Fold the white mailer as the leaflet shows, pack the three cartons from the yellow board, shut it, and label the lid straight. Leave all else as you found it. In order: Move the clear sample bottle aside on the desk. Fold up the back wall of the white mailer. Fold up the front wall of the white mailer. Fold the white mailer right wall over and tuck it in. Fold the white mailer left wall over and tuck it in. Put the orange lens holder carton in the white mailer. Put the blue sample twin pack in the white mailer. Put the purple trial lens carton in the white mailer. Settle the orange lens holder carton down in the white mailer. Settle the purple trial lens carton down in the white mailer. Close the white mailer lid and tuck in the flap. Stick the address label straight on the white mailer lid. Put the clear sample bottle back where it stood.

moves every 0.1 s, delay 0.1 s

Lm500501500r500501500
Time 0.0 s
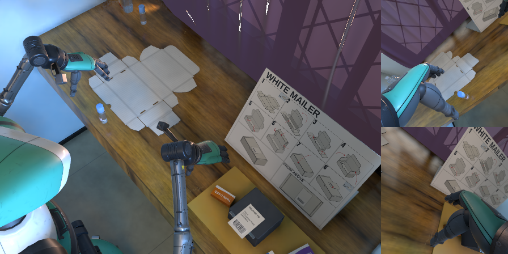C557 R503775393500600500583500555096t515488623i521606624m504606625r487607622l472604602e485751297 L416742445501600500417501444096t515512623i521394624m504394625r487393622l472396602e341754408

L500505501500501500500t500497501i500501500r500502500l500501501
L500513502500503500500t500490503i500505502m500503501r500505500l500503502
L500519503500504500500t500499500i500503501m500501500
L500521503500504500500t500489502i500509502m500505500r500504500l500504502
L500521503500504500500t500500499i500503500m500501499l500501501
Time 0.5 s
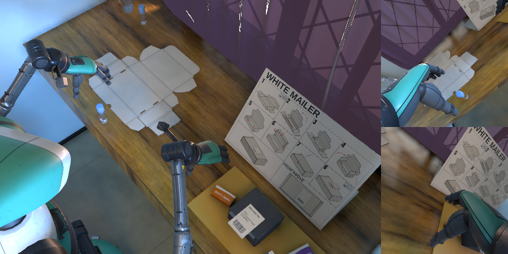C557 R503775393500600500583500555096t515488623i521606624m504606625r487607622l472604602e485751297 L416748446500600500415500448094t515507625i521398625m504396626r488398622l472398604e340756405

L501521503500504500500t500499500i500501500r500502500l500502501
L501521503500504500500t500491501i500503500m500503500r500503500l500502501
L500521503500504500500t500499500i500501500
L500520503500504500500t500498499i500503499m500506500r500504500l500502501
L500520503500504500500t500502499i500502499m500505500r500504500
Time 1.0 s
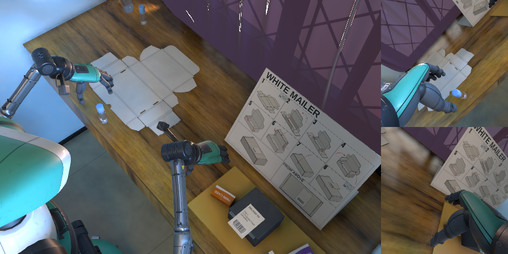C557 R503775393500600500583500555096t515488623i521606624m504606625r487607622l472604602e485751297 L417759447500600500411500454082t515500625i521404626m504401625r488402622l472403606e339759399

L501520503500504500500t500498499i500503499m500505500r500505500l500503501
L501521502500504500500t500496500i500502500m500502500l500502501
L500516502500503500500t500487501i500506501m500504500
L500507501t500497500i500503500m500501500
Lt500503500i500499500m500502500
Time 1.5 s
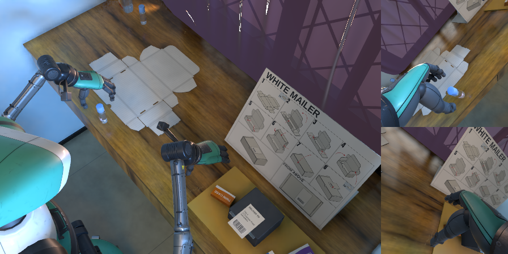C557 R503775393500600500583500555096t515488623i521606624m504606625r487607622l472604602e485751297 L417769449500600500408500460070t515493625i521409626m504407625r488407622l472406607e337760395

Li500497499
Li500498500
hold
L500501500t500498500i500502500m500502500r500502500l500502501
L500507499t500496500i500504500m500501500
L500513499t500499500i500503500m500503500r500503500l500502501
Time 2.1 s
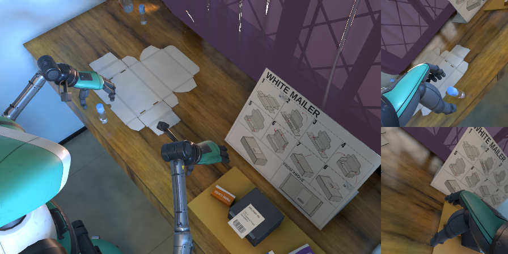C557 R503775393500600500583500555096t515488623i521606624m504606625r487607622l472604602e485751297 L417769449500600500408500460074t515498625i521409625m504409625r488408621l472407608e337760395

L500516499t500499500i500502500m500501500r500503500l500502501
L500516499t500494500i500504500m500503500r500504500l500504501
L500516499t500496500i500503500m500504500
L500515499t500499500m500501500
L500509500t500496500i500504500m500503500
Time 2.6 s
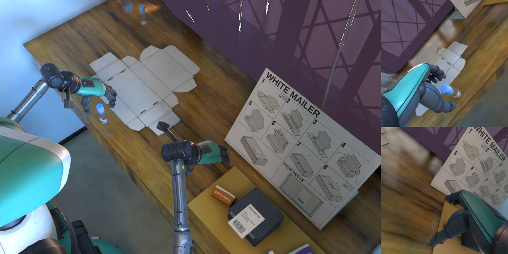C557 R503775393500600500583500555096t515488623i521606624m504606625r487607622l472604602e485751297 L417777448500600500408500460064t515492625i521414625m504413625r488413621l472412609e336762391

L500503500t500501500i500501500m499500500
Lt500496500i500502500m500502500
Lt500499500i500503500m500503500r500503500l500504500
Lt500497500i500505500m500505500r500505500l500505500
Lt500496500i500505500m500505500r500505500l500505500
Li500505500m500505500r500505500l500505500
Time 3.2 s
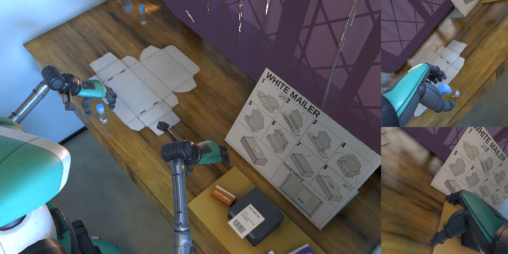C557 R503775393500600500583500555096t515488623i521606624m504606625r487607622l472604602e485751297 L417779448500600500408500460058t515490625i521418625m504416625r488415621l472416609e336762390

Lt500496500i500505500m500505500r500505500l500505500
Lt500497500i500505500m500505500r500505500l500505500
Lt500496500i500505500m500505500r500505500l500505500
Lt500496500i500504500m500505500r500505500l500505500
Lt500496500i500504500m500505500r500505500l500505500
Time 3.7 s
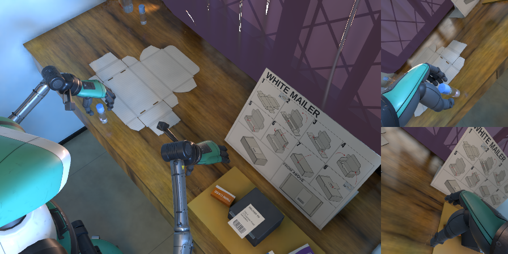C557 R503775393500600500583500555096t515488623i521606624m504606625r487607622l472604602e485751297 L417779448500600500408500460044t515485625i521426625m504424625r488423622l472423609e336762390

Lt500495500i500504500m500505500r500505500l500505500
Lt500495500i500504500m500505500r500505500l500505500
Lt500495500i500504500m500505500r500505500l500505500
Lt500495500i500504500m500505500r500505500l500505500
Lt500494500i500504500m500505500r500505500l500505500
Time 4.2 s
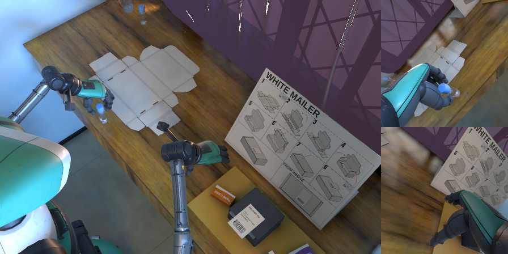C557 R503775393500600500583500555096t515488623i521606624m504606625r487607622l472604602e485751297 L417779448500600500408500460031t515478625i521432625m504432625r488431622l472431609e336762390

Lt500494500i500504500m500505500r500505500l500505500
Lt499494500i500504500m500505500r500505500l500505500
Lt499494500i500505500m500505500r500505500l500505500
Lt500499499i500505500m500502500r500505500l500506500
Lt500495498i500501499r500504500l500502500
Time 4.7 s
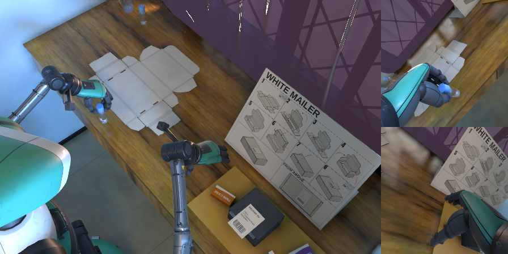C557 R503775393500600500583500555096t515488623i521606624m504606625r487607622l472604602e485751297 L417779448500600500408500460018t515471625i521437626m504438626r488439622l472439609e336762390

Lt501490497i500502499m500501499
Lt501485496i500504498m500502498
Lt501487497m500503498
Lt501489497i500507498m500505498r500501500
hold
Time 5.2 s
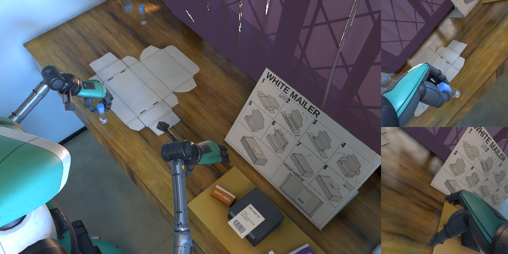C557 R503775393500600500583500555096t515488623i521606624m504606625r487607622l472604602e485751297 L417779448500600500408500460016t516469624i521437625m504437625r488442622l472441609e336762390

hold
L500484500
L502469500
L509466502500499500500
L518473504500498500500
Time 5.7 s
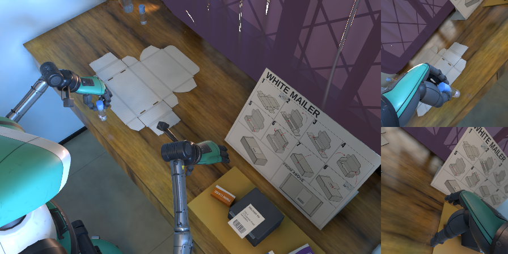C557 R503775393500600500583500555096t515488623i521606624m504606625r487607622l472604602e485751297 L417773448500600500408500460016t516469624i521437625m503438625r488443622l472441609e337761393

L532484507500497501500
L544492509500496500500
L551497510500495500500
L553498511501494500500e538495529
L554499511501494500500
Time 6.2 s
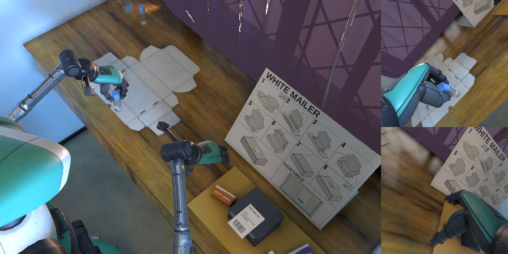C557 R503775393500600500583500555096t515488623i521606624m504606625r487607622l472604602e485751297 L435765452499600499411499455016t516469624i521437625m503438625r488443622l472441609e348757409

L555499510501494499500t500490498i499507498
L555499510501494499500
L555500510501494499500
L556500510501494499500
L556499510501494499500
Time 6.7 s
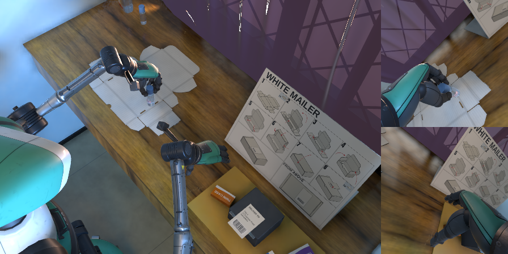C557 R503775393500600500583500555096t515488623i521606624m504606625r487607622l472604602e485751297 L463765457499600499416499445016t516469625i521438625m503438625r488443622l472441609e372754419

L556499510501495499500
L551500510501495499500
L533500506
L513499501
hold
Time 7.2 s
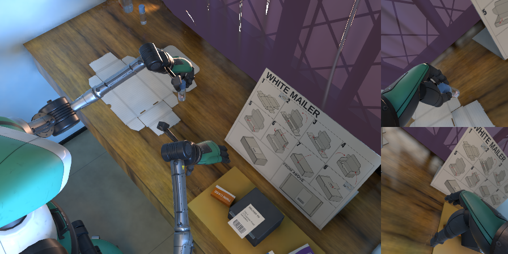C557 R504775393500600500583500555096t515488623i521606624m504606625r487607622l472604602e485751297 L488765462499600499422498438016t516469625i521438625m503438625r488443622l472441609e396748419

L500500499
hold
hold
B501503501
Lt499489497 B503515505
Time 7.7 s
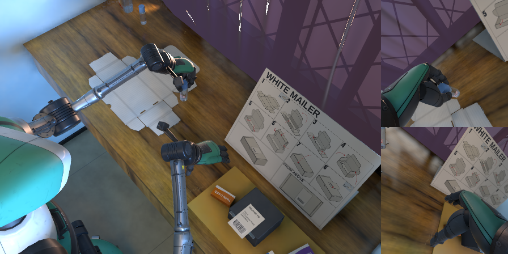C557 R503775393500600500583500555096t515488623i521606624m504606625r487607622l472604602e485751297 L488765462500600500422500438016t516469625i521438625m503438625r488443622l472441609e396749419

B506530510
B508541514
B509542515
B507534512
B504518506
